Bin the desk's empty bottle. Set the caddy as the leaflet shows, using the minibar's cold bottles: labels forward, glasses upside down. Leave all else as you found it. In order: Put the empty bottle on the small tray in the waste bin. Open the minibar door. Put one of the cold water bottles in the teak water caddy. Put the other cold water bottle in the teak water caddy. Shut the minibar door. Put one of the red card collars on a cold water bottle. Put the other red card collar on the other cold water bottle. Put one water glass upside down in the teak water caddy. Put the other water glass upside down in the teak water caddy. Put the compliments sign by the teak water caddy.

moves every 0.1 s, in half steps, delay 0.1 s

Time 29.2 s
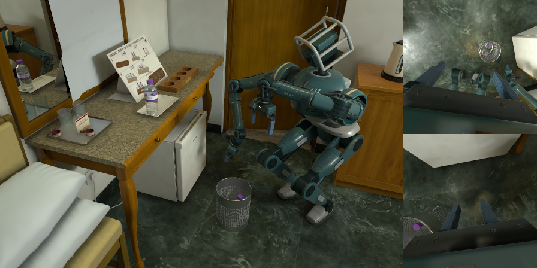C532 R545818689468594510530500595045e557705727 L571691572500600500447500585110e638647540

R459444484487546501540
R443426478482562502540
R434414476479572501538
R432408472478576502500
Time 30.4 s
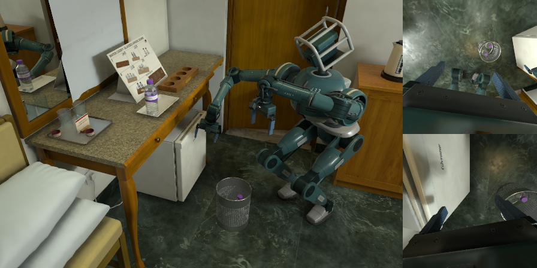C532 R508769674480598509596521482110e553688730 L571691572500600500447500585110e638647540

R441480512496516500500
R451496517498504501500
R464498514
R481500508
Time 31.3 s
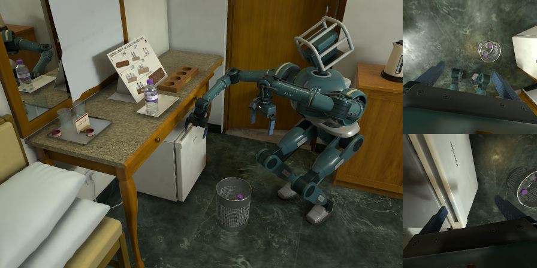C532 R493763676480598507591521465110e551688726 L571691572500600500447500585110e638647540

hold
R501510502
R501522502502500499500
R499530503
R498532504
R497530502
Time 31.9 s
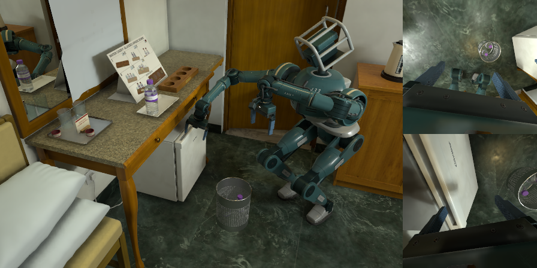C532 R493767676481598508592521465110e551689725 L571691572500600500447500585110e638647540

R497530502
R497526502
R498532504
R499526503
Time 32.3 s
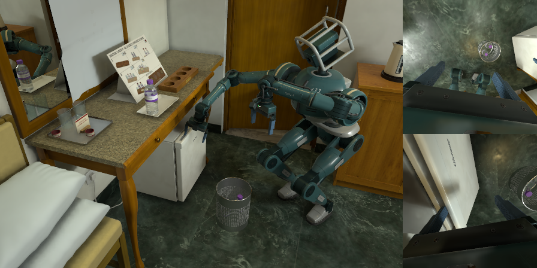C532 R492771676479597508591523465110e551691724 L571691572500600500447500585110e638647540

hold
hold
hold
R509502496499498498500
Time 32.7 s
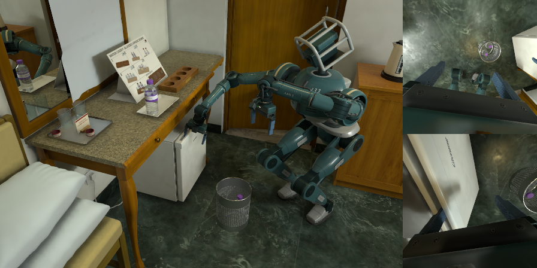C532 R492774677480598508591521465110e550692723 L571691572500600500447500585110e638647540

R517502494499494498500
R523502492499492498500
R534502490498492497500
R547502488498488497500
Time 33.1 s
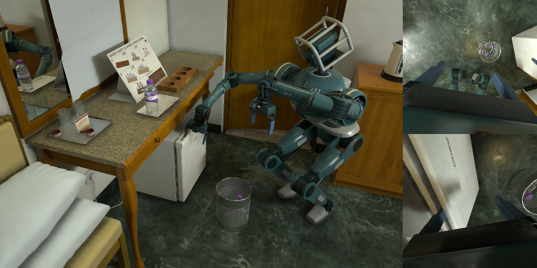C532 R493774677480598507592522468110e551692724 L571691572500600500447500585110e637647540

R557502489499482498500
R571502492499474498500
R583500496499470498500
R593500500501468497500e524484544
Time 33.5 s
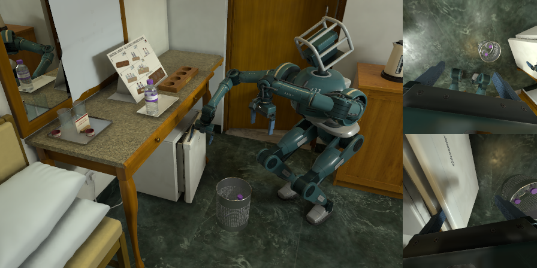C532 R504774675480598504596521479110e554691730 L571691572500600500447500585110e638647540

R591500505502468499500
R591500512500466500500
R591502520499466498500
R589502523501468497500
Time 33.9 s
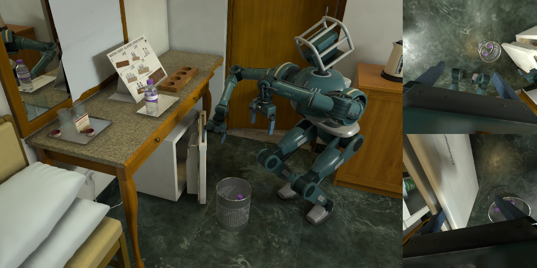C532 R523774677479598499598521502110e559688740 L571691572500600500447500585110e638647540

R587502527501468497500
R587502534500466500500
R584502541500466500500
R581502545501468497500
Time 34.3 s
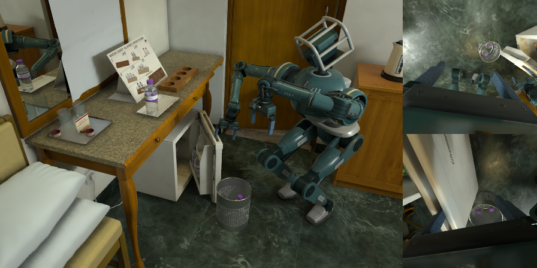C532 R542774683480598494594521526110e568685750 L571691572500600500447500585110e638647540

R579502549501468497500
R575502554502468499500
R574502559502468499500
R570502564501468497500e579464542
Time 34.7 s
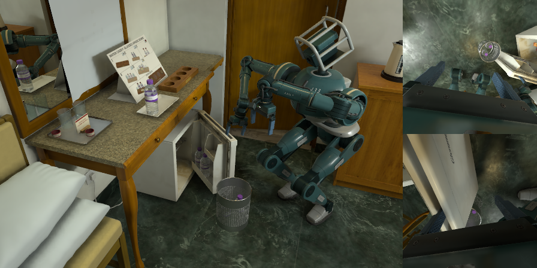C532 R558774692482598489586521547110e580680760 L571691572500600500447500585110e638647540

R565502567501466497500e582458535
R560502571502466499500
R559500576502466499500
R553500578502468499500
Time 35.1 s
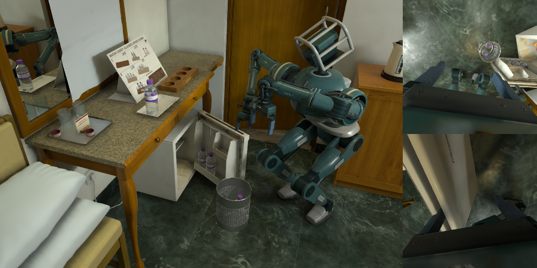C532 R572774706485598485572521566110e597670768 L571691572500600500447500585110e638647540

R548500581502468499500
R544502583501468497500
R538502585501468497500
R531500578502470499500
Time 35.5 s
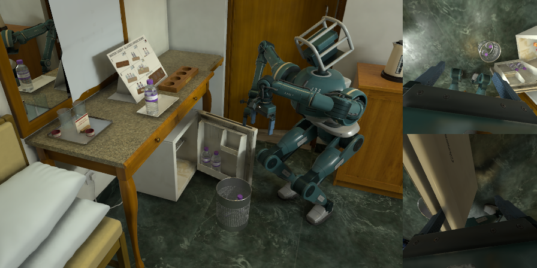C532 R582774723489598482555521581110e606656768 L571691572500600500447500585110e638647540

R523500569502474499500
R516500554502480499500
R511500543500484500500
R507498533500488500500
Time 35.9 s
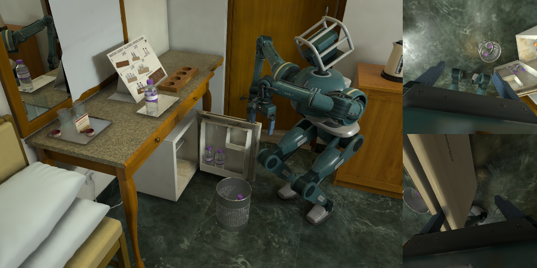C532 R587774737493598480539521590110e600647763 L571691572500600500447500585110e638647540

R508490531500490500500
R506468524502494499500
R505450518
R502450511
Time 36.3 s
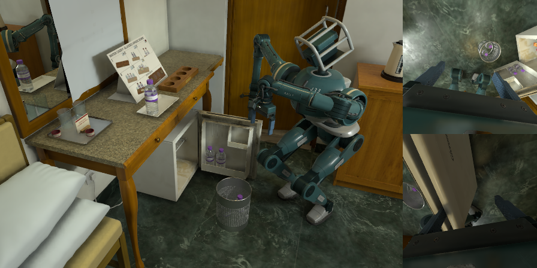C532 R588771744494598480532521592110e596643759 L571691572500600500447500585110e638647540

R502464506
R502482503
R501494502
hold
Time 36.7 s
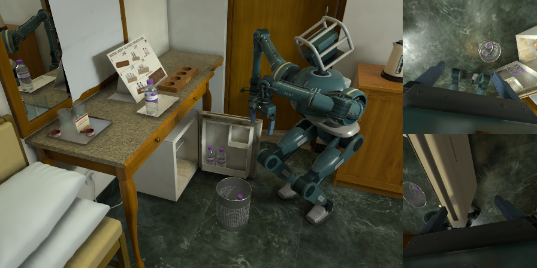C532 R589763745494598481532520593110e594634753 L571691572500600500447500585110e638647540

R500500500
R499500498500500500460
R490496495501504502460
R475494490507512503460
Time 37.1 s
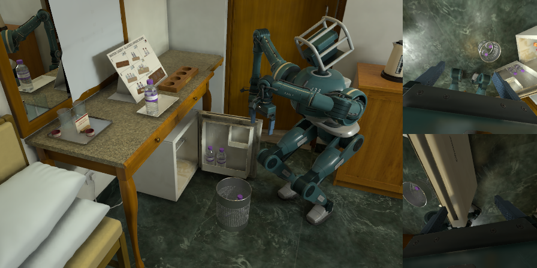C532 R589763745494598480532520593105e594634753 L571691572500600500447500585110e638647540

R448488482512522504460
R424484471518534505463
R406480461522542508500e513502506
R395480456523548509500
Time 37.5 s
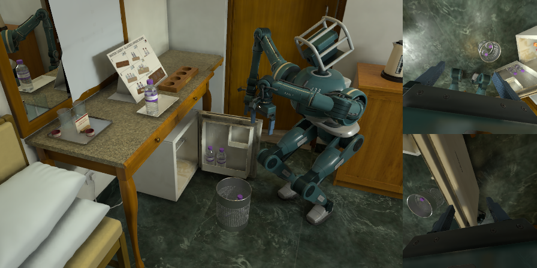C532 R579761741489599490545514588069e596633752 L571691572500600500447500585110e638647540

R388484451523550509500
R389490450520550509500
R388500449520550509500
R393510448520548509500
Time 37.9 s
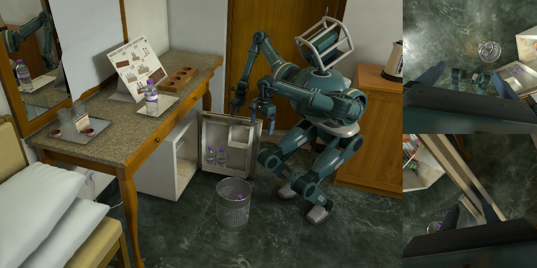C532 R557758731485598510572504569050e593642757 L571691572500600500447500585110e638647540

R398526449519546507500
R405542452516544506500
R415566457516542506500
R431584466515538505500
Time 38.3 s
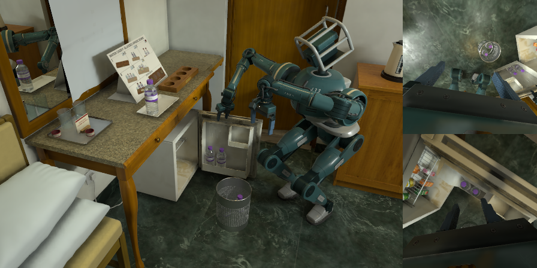C532 R535763720487595528591500541050e579674759 L571691572500600500447500585110e638647540

R447600477516532502500
R458610487516526502500
R473620499514520503500
R485622507514514503500
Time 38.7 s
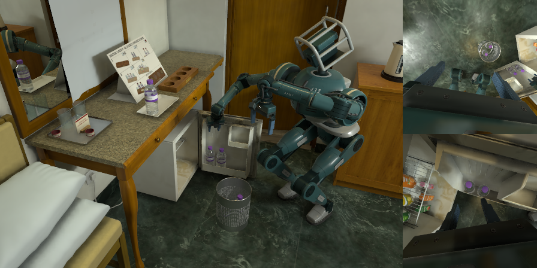C532 R523783715494592540598499517050e572708746 L571691572500600500447500585110e638647540

R493624514514512503500
R498620518515510505500
R502608522514506503500
R505592523511504502500
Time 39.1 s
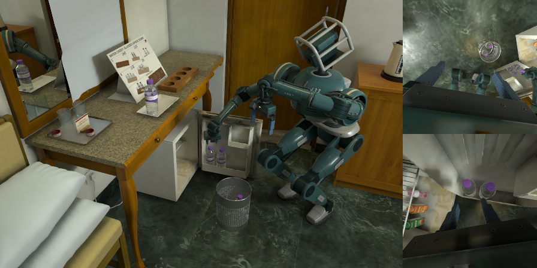C532 R521808716498587548600499505050e571724733 L571691572500600500447500585110e638647540

R505566518508502502500
R503542512506500501500
R499518506
R499506503501498502500
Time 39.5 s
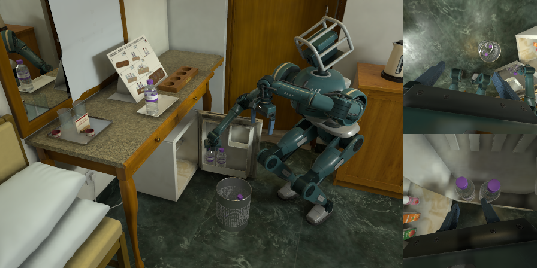C532 R522823719499584554600499502050e572731723 L571691572500600500447500585110e638647540

hold
hold
hold
hold
hold
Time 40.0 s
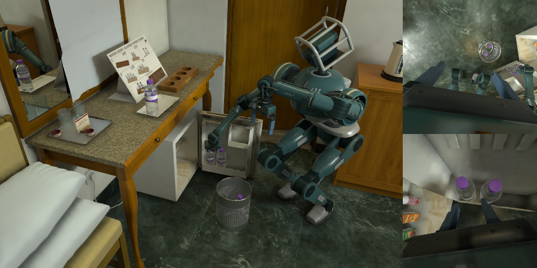C532 R521823720498584554600500503050e572731722 L571691572500600500447500585110e638647540

R497504509
R491508520
R488514534
R487516542502502499500
R489518545
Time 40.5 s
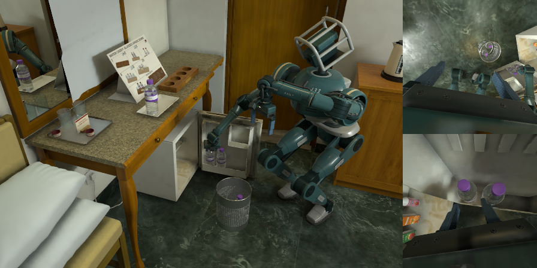C532 R520825724498584554600500503050e572731722 L571691572500600500447500585110e638647540

R493518540500500500500
R498516537
R499516536
R499514532
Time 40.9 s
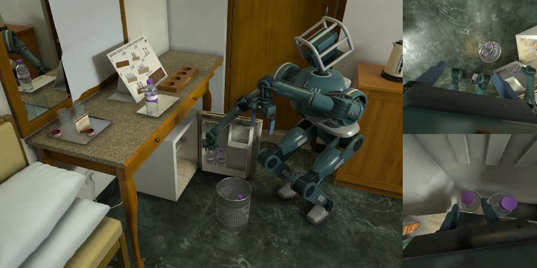C532 R518829732499584555600500502050e571732719 L571691572500600500447500585110e638647540

R499510524
R499504513
R500502507500500500465
hold
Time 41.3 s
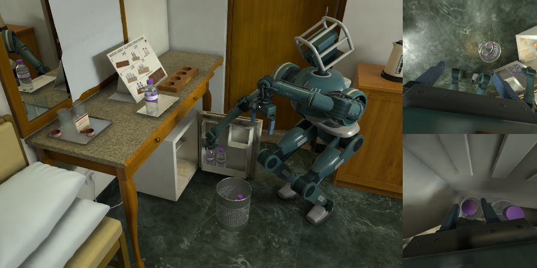C532 R518831737498584554600500503050e571733718 L571691572500600500447500585110e638647540

R502500503
hold
hold
hold
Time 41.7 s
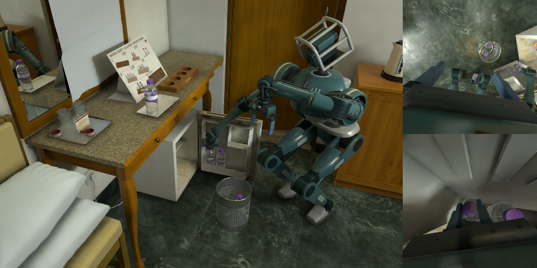C532 R518831738498584555600500502030e571733718 L571691572500600500447500585110e638647540

hold
hold
R500486500
R500472500
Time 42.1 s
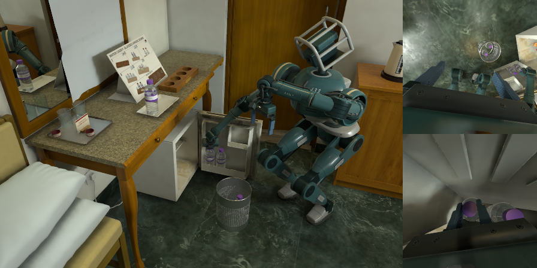C532 R518831738499584555600500502030e571733718 L571691572500600500447500585110e638647540

R497448502
R498434497
R494430487
R490440473
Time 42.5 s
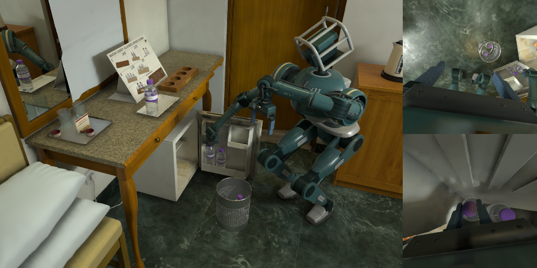C532 R518822737499584554600500502030e572727728 L571691572500600500447500585110e638647540

R480462446
R473482425
R471494414
R471494421
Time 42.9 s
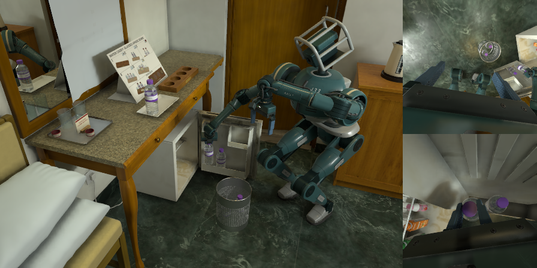C532 R515814728499584554600499502030e569725727 L571691572500600500447500585110e638647540

R478496440
R487496461
hold
R497498492
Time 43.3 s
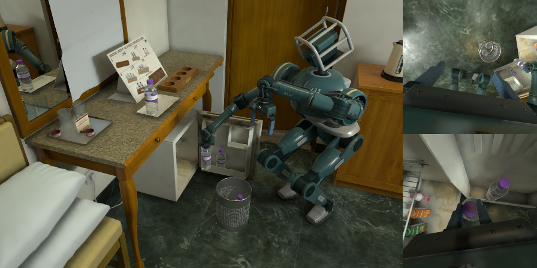C532 R510814715499584555600500502030e566727717 L571691572500600500447500585110e638647540

hold
hold
R500496500
R500494500 L500498500
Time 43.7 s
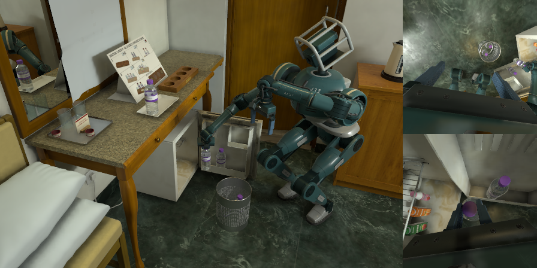C532 R510814714499584554600500502030e565728716 L571691572500600500447500585110e638647540

R500486500e503494501 L500490500e500490500
R500474500e504480500 L500476500e500476500
R500460500e502464499 L502462499e500462500
R500448500e500454504 L502450499e500454500
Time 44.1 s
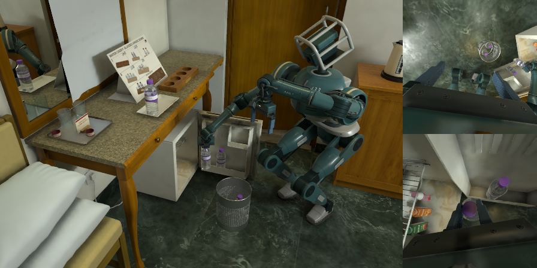C532 R510811714499584554600500502030e566726716 L571689572500600500447500585110e637645540

R500442500e499450510 L500444500e499450503
R500448500e499454506 L500450500e499454503
R500454500e498456501 L500458500e500458500
R501456497e499458498 L502460499e500458500
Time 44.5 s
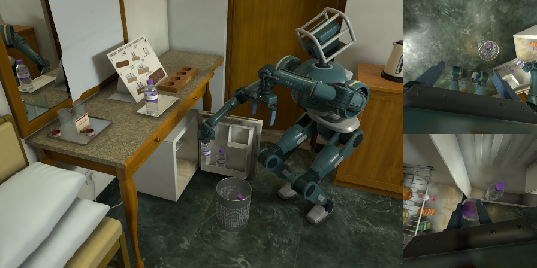C532 R510800714499584554600500502030e566716717 L571678572500600500447500585110e638635540

R501454497e500456500 L502458499e500458500
R500456500e500458500 L500458500e500458500
R500458500e500458500 L500460500e500458500
R500456500e500458500 L500458500e500458500
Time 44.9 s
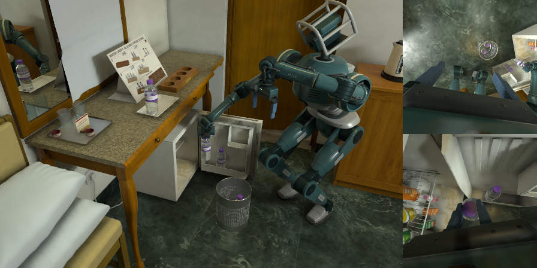C532 R510792714499584554600500502030e566707717 L571669572500600500447500585110e638627540

R499456498e500458500 L502458499e500460500
R500456500e500458500 L500460500e500460500
R500460500e499458498 L500462500e500460500
R502466499e500462493 L501468502e499462498
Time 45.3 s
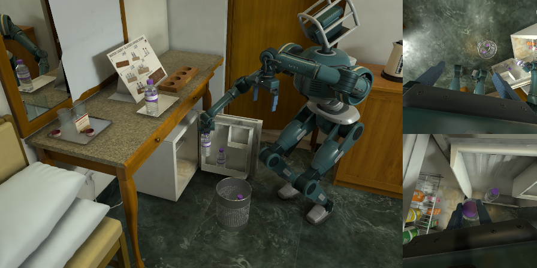C532 R510783714499584554600500502030e566699717 L571660572500600500447500585110e638618540

R501478497e501474490 L502480499e501474497
hold
R498496501 L500500500
hold
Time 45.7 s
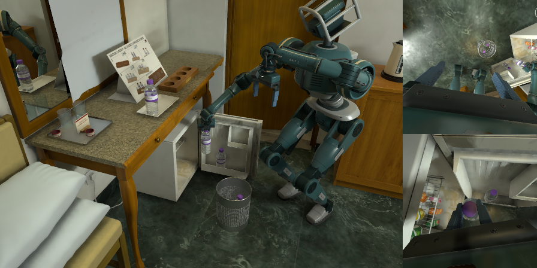C532 R510779714499584554600500502030e566693715 L571656572500600500447500585110e638612540

hold
hold
B500500504
B500500515
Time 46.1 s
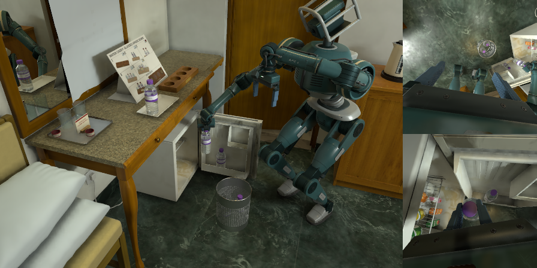C532 R510779714499584554600500502030e566693716 L571656572500600500447500585110e638613540

B500500532
B500500548
B499500561
B499501568
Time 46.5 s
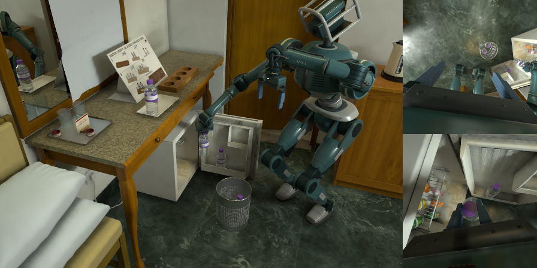C532 R505779702495584554599500510030e561693708 L578656565500600500441500580110e647612538

B499501569
B500500565
B500500555
B500500541
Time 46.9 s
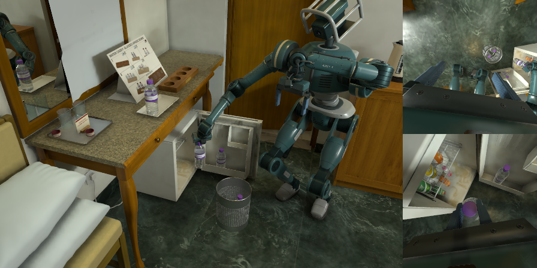C532 R499779670484584552596500530030e553693687 L597656550500600500426500567110e670613537

B500500524
hold
hold
hold
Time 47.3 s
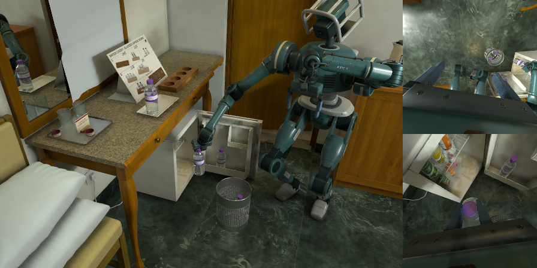C532 R498779656480584551593500537030e550693678 L605656545500600500421500561110e679613538

hold
hold
R499484503500498500500
R498468511500496500500
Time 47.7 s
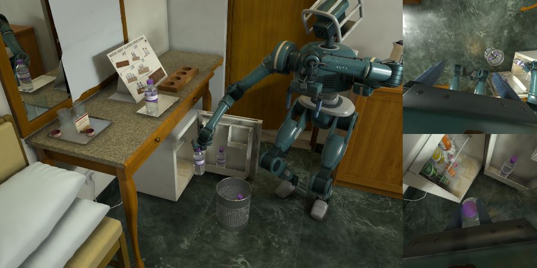C532 R498779657480584551593500537030e550693678 L605656546500600500421500561110e679612538

R494440520500494500500
R494418528500490500500
R496394534500488500500
R502382539500486500500
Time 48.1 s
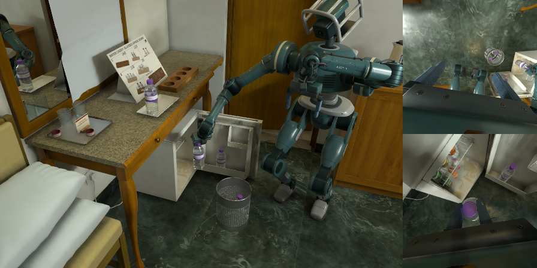C532 R497768660477584549591500542030e547688689 L605656546500600500421500561110e679612538

R506374539500484500500
R511376538502484499500
R514376536502484499500
R517374537500484500500
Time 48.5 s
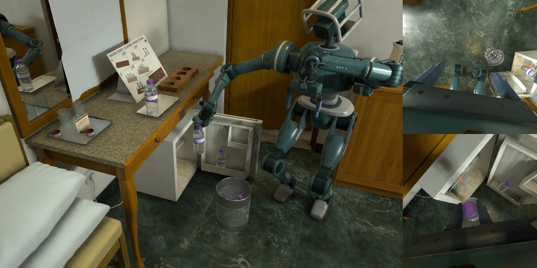C532 R499744669472584546585500552030e543671707 L605656546500600500421500561110e679612538

R518374536500482500500
R521376536500482500500
R521376536500480500500
R522376538500480500500
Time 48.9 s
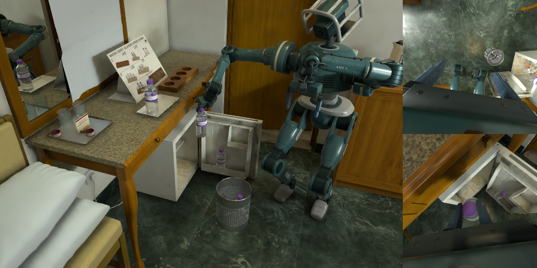C532 R502718676466584542578500563030e545648720 L605656546500600500421500561110e679612538

R519376540500478500500
R519376545500478500500
R517378549500476500500
R512380552500474500500
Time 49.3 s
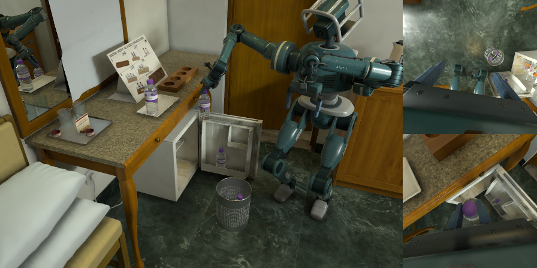C532 R507694685460584536567500574030e556620730 L605656546500600500421500561110e679612538

R504384557500472500500
R494386564501470502500e612460540
R483396570501468502500e600488540
R471406576500468500500e573524543
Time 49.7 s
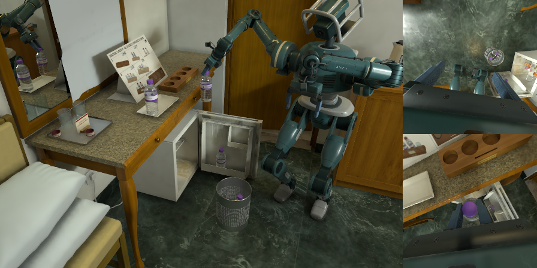C532 R508670697453584527550500586030e579605738 L605656546500600500421500561110e679613538

R454420584502466499500e544538536
R439434587503466501500e519538526
R427450586501466502500
R420462583501468502500
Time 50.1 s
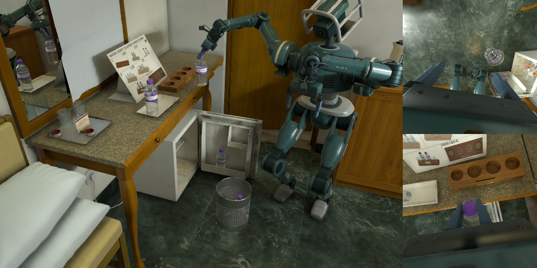C532 R498653713448584515528500596030e590611745 L605656546500600500421500561110e679613538

R420476575501472502500
R427486564501478502500
R447492544501484502500
R467496526503490501500
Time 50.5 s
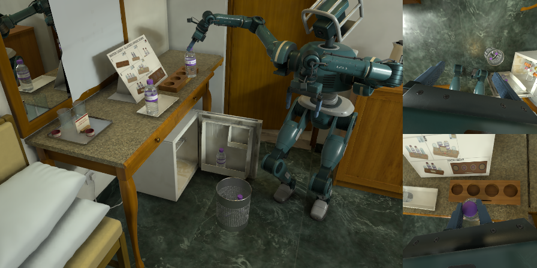C532 R482648729446584504508501600030e583617746 L605656546500600500421500561110e679612538

R485496510
hold
hold
R502496499
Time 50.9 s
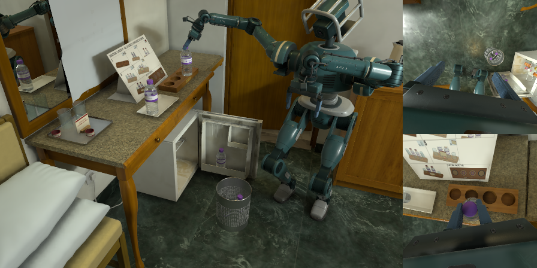C532 R477648733446584503504500600030e579618745 L605656546500600500421500561110e679612538

hold
hold
hold
hold
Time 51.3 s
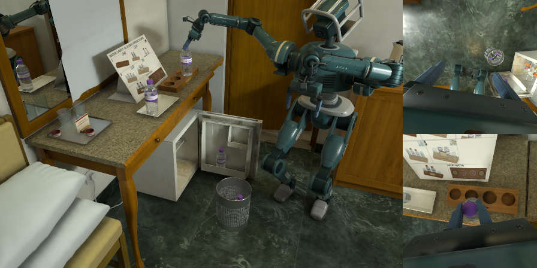C532 R477648733446584503504500600030e579618745 L605656546500600500421500561110e679612538

R493498500
R481498500498498501500
R461498499
R445498500499500503500
